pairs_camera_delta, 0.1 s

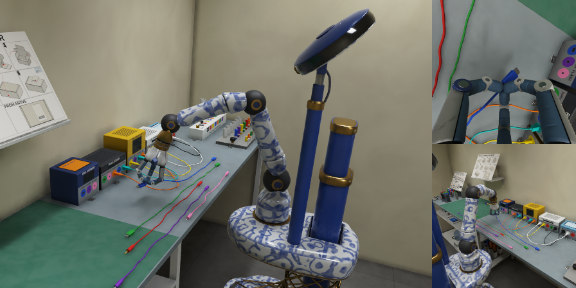R -269 150 1614, -39 90 17, -81 -43 41, 3, tips 0 -11 132, 7 4 131, -8 5 133. Base. Camera 1573, 8 -94 -33

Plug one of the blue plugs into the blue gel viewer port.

position x=-37 y=+4 z=-17 rotation rx=-0.7 ry=+10.5 rz=+6.4 grip=-3 thumb thumb_x=+0 thumb_y=+1 thumb_z=-1 index index_x=+0 index_y=+0 index_z=+0 middle middle_x=+3 middle_y=-3 middle_z=-2 | base forward=+0 left=+0 turn_left=+0.0
